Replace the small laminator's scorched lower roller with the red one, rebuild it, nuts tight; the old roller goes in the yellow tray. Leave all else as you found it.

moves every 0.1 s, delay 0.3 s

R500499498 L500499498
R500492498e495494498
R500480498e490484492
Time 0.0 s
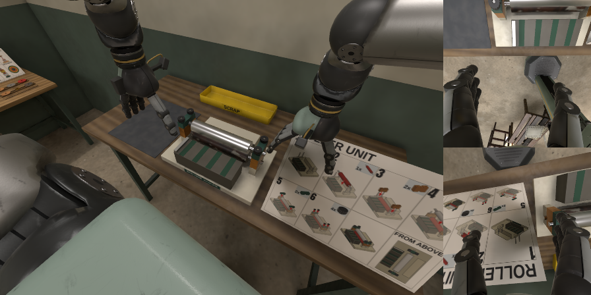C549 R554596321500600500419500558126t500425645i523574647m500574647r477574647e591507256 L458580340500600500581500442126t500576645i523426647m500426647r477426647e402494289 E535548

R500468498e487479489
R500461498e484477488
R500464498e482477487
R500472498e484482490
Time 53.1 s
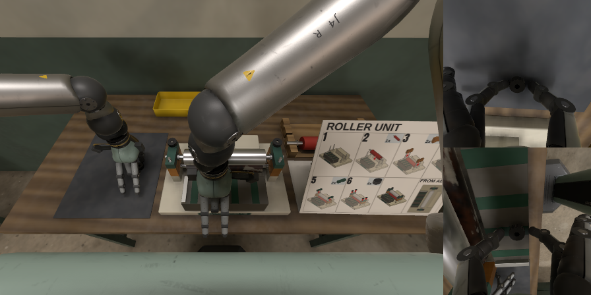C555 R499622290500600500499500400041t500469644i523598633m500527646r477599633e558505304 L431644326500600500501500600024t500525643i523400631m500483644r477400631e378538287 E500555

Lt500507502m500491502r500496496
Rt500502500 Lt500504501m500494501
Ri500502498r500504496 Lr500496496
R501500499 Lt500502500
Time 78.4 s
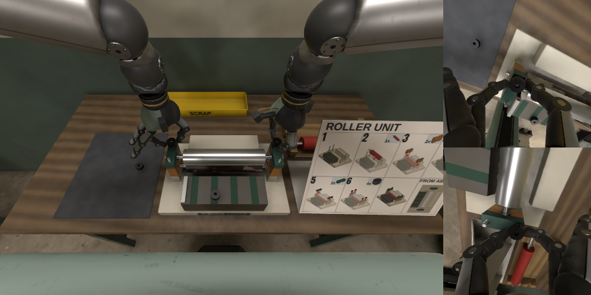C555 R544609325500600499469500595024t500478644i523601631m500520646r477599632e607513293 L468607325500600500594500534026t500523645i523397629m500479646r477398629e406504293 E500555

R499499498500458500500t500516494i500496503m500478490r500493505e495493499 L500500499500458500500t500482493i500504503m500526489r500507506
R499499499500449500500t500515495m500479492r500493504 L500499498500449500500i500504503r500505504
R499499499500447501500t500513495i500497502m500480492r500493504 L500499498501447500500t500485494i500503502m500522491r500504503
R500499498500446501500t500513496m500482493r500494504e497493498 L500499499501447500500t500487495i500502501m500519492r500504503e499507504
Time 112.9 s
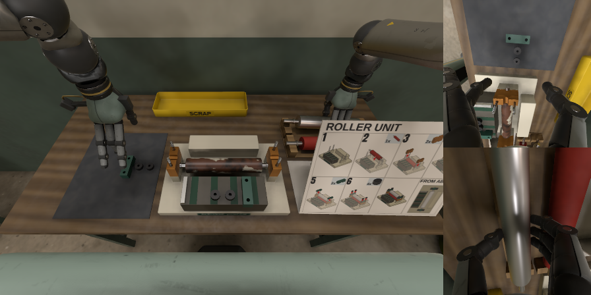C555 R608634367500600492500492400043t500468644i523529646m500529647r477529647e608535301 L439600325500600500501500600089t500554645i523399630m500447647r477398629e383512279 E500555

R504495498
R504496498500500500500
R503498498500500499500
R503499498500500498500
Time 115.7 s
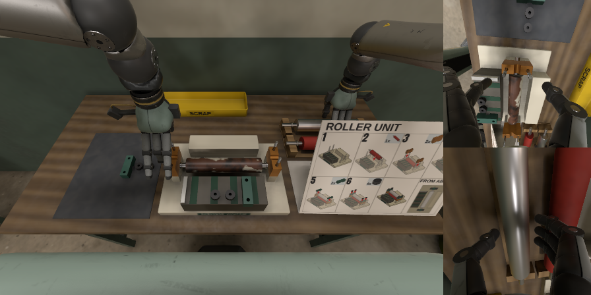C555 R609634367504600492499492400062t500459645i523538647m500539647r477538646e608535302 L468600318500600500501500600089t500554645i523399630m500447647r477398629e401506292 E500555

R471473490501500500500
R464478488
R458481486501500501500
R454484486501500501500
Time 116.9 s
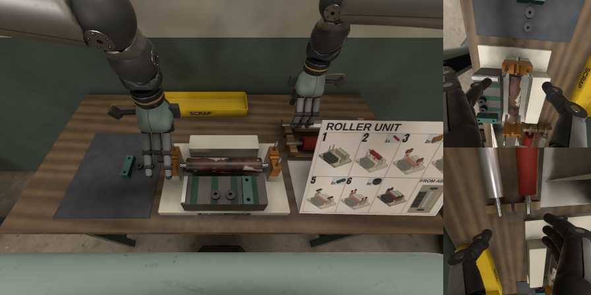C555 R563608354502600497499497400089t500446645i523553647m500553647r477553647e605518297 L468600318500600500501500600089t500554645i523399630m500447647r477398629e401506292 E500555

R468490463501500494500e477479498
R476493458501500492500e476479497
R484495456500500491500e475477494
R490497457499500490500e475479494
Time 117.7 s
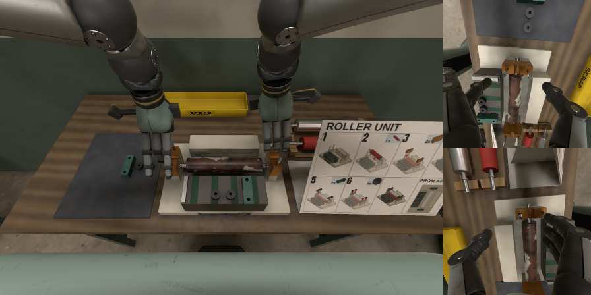C555 R538602325520598500499501400089t500446645i523553647m500553647r477553647e587499295 L468600318500600500501500600089t500554645i523399630m500447647r477398629e402506292 E500555

R501499495499500499500
hold
hold
hold
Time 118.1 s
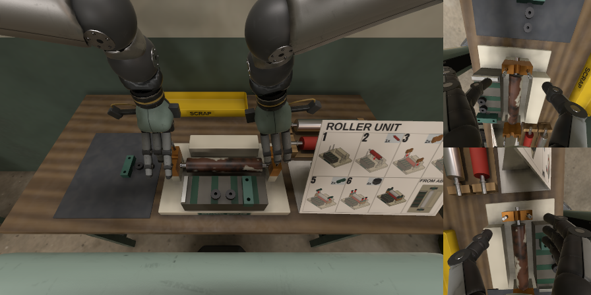C555 R538602318526597500499500400089t500446645i523553647m500553647r477553647e581495293 L468600318500600500501500600089t500554645i523399630m500447647r477398629e402506292 E500555

hold
R501500499 L500499498
hold
R501500499
hold
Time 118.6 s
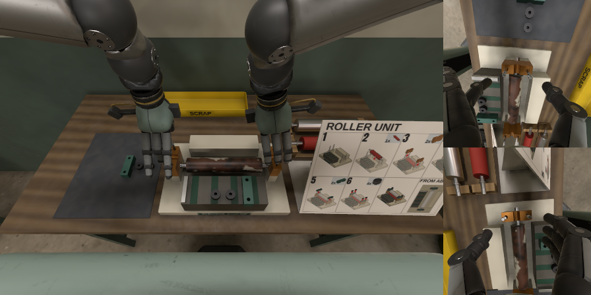C555 R538601318526597500499500400089t500446645i523553647m500553647r477553647e580494293 L468600318500600500501500600089t500554645i523399630m500447647r477398629e402506292 E500555

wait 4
Rt500498500i500503500m500501500r500503500
Rt500493501i500516499m500506501r500516499
Rt500488502i500530494m500514501r500530494
Rt500481500i500540487m500518500r500538488
Rt500487500i500533485m500515499r500534485
Rt500489498i500522487m500508499r500522487
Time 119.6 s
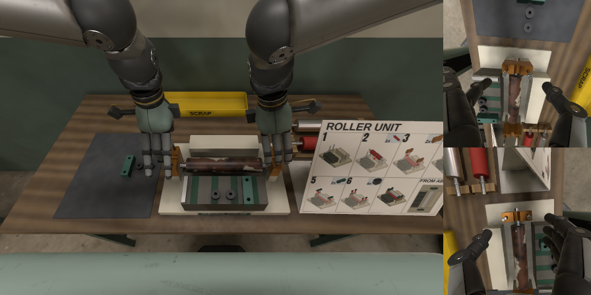C555 R538602318526597500499500400093t500444645i523557647m500554647r477557647e581494293 L468600318500600500501500600089t500554645i523399630m500447647r477398629e401506292 E500555

hold
Rr500504496
hold
R502506499t500504500m500496500 L500506498
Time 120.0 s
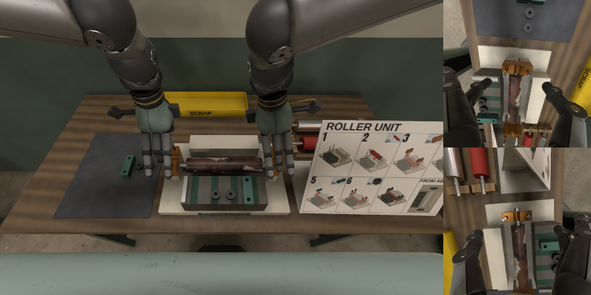C555 R538602318526597500499500400126t500428646i523598633m500574647r477598633e581494293 L468600318500600500501500600089t500554645i523399630m500447647r477398629e401506292 E500555

R505517499t500508500m500493500 L500517498
R508525499t500511500m500490500 L500526499
R510528500t500511500m500490500 L500529500e504512511
R509528499t500509500m500490500 L500528499
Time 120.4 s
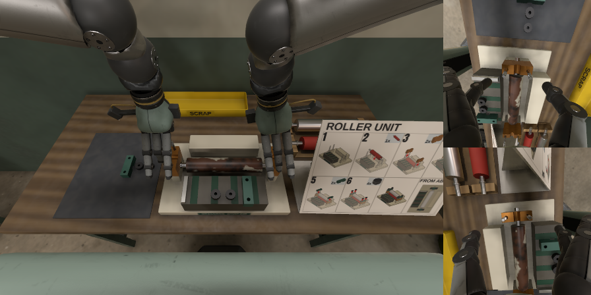C555 R539603318526597500499500400126t500425645i523603629m500573647r477602629e581495293 L468601318500600500501500600089t500554645i523399630m500447647r477398629e401507293 E500555

R507525498t500508500m500490500 L501525498
R505522498t500506500m500489500 L500521498t500496500m500502499
R502518499t500506500m500489500 L500517498t500493500m500506499
R500512499t500506500m500489500e494506506 L500512499t500490501m500509500
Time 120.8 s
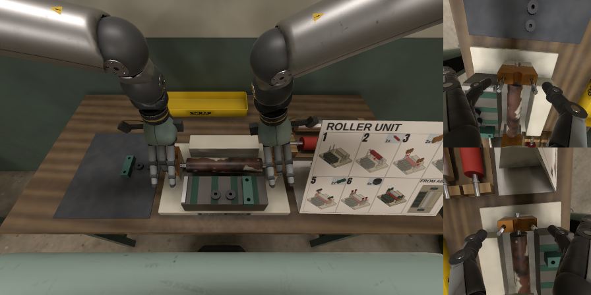C555 R542615318526597500499500400106t500438645i523603629m500561647r477602629e582502298 L468613318500600500501500600089t500554645i523399630m500447647r477398629e403512297 E500555

R500505499t500507500m500490500 Lt500501500m500502500
Rt500508500m500496500 Lt500492501i500501500m500515500r500502502
Rt500509500m500501500 L500499498t500475497i500503502m500538492r500505505
Rt500509500 Lt500459491i500505504m500557479r500506505
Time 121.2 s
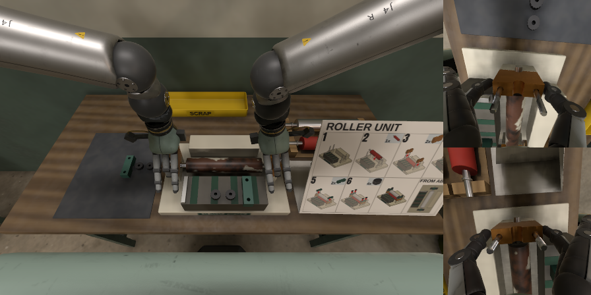C555 R543623318526597500499500400086t500444645i523603629m500548647r477602629e581506302 L468621318500600500501500600080t500550645i523399630m500452646r477398629e403517300 E500555

Rt500500499m500493500 Lt500457489i500505504m500557476r500506505
Rt500515499i500498502m500468495r500499502 Lt500455487i500504503m500559474r500506505
Rt500531494i500495504m500446482r500497503 Lt500459489i500503502m500556477r500506505
Rt500541490i500492506m500439474r500494505 Lt500462491i500502501m500552481r500507505
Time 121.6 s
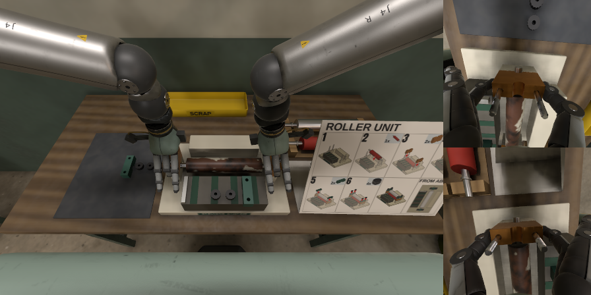C555 R543623318526597500499500400078t500452645i523603629m500547647r477602629e581506302 L468622318500600500501500600073t500548645i523405635m500457646r477402633e403517300 E500555

Ri500493505m500441475r500494505 Lt500465493i500501500m500549484
Rt500541490i500494505r500494505 Lt500468494m500546486
Rt500537492i500493504m500445479r500494505 Lt500469494m500545487r500502501
Rt500534493i500493504m500448481r500493505 Lt500470495m500544488r500502501
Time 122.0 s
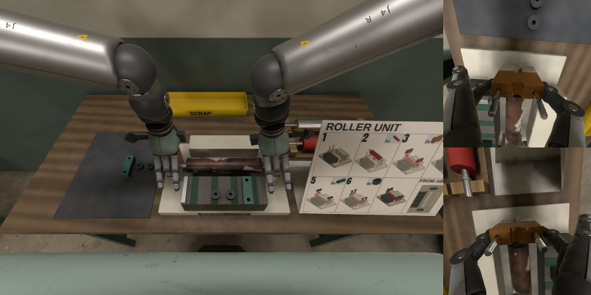C555 R543623318526597500499500400073t500453645i523598633m500543647r477600631e581506302 L468622318500600500501500600073t500547645i523412641m500457646r477408638e403517300 E500555

Rt500532494i500493504m500450483r500493504 Li500496497m500543488r500502501
Rt500531495i500493504m500452485r500493504 Lr500504502
Rt500530495i500493504m500453486r500493504
Rt500529495i500493504m500454486r500493504 Lr500504502
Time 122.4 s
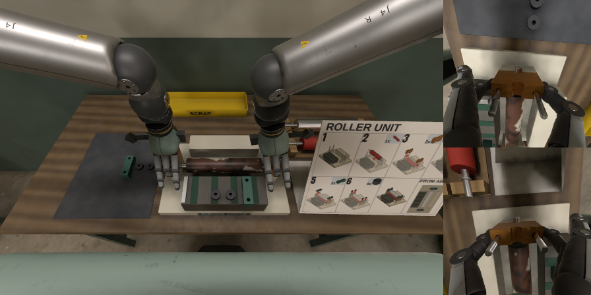C555 R543624318526597500499500400073t500453645i523589639m500544647r477593637e581506302 L468622318500600500501500600073t500547645i523416643m500456646r477412641e403517300 E500555

R500492499i500494503r500493504 L500492499r500504502
R500480499 L500481499r500504502
R500470499 L501471499
R500465499 L501464498
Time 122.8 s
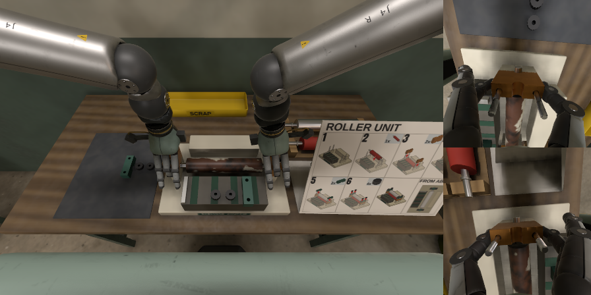C555 R543623318526597500499500400073t500453645i523582643m500544647r477584642e581506302 L468622318500600500501500600073t500547645i523416643m500456646r477416642e403517300 E500555

R500465499t500530495m500453485r500498500 L501464498m500544487r500502501e498482487
R500466499t500532494m500451484 L501466499e500483488
R499465499t500541489m500441474r500499500 L501468500e501485489
R499466499t500543488m500439472 L500469500e500487490
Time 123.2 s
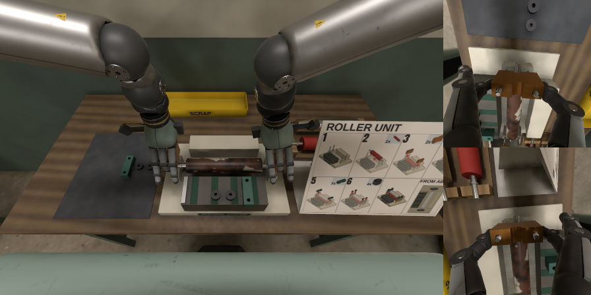C555 R543614318526597500499500400073t500453645i523578645m500544647r477580645e583501297 L468612318500600500501500600073t500547645i523416643m500456647r477419644e402512296 E500555

R497474495t500544488m500438471 L496475500e498490491
R494485488 L490483501e494495491
R488493477 L480493504e487501490
R482499466 L467500507e480507488
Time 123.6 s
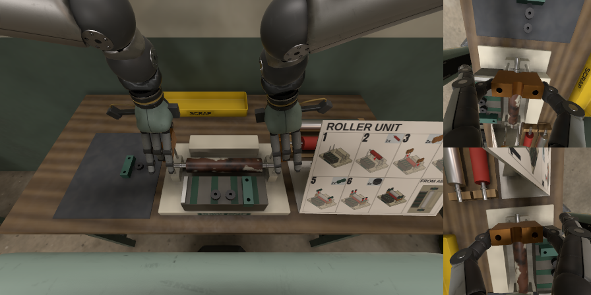C555 R543600318526597500499500400073t500453645i523578645m500543647r477578645e585494290 L467598318500600500501500600073t500547645i523416643m500456647r477421645e401505291 E500555

R478504460 L458504508t500468494m500545486r500501500e474511486
R478507458500500499500 L452507509t500467493m500547485e472514484
R482514466 L452512508t500466493m500548484r500501500e474517485
R488526477 L453518506e475519486
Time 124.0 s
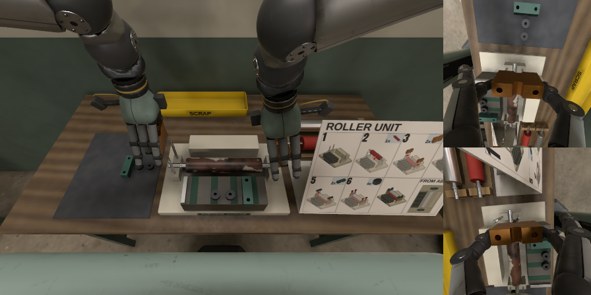C555 R538597309526597500499500400073t500453645i523578645m500543647r477578645e583491288 L459595320500600500501500600073t500547645i523416643m500456647r477421645e395505286 E500555

R495532488 L457525504e478521488
R499531495 L461531502t500461490m500555478e480523490
R501524499 L465533499t500456488m500560474e482524491
R501515499 L465534497t500456487m500561472e484523490
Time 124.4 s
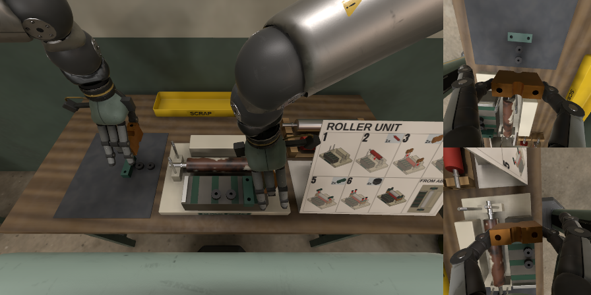C555 R531604295527596500499501400073t500453645i523578645m500543647r477578645e575493293 L439602325501600500501500600073t500547645i523416643m500456647r477422645e383513279 E500555

R501508497 L466535496t500455487e486524491
L470535497e488524493
L478533498e492524498
L490529498e495523502
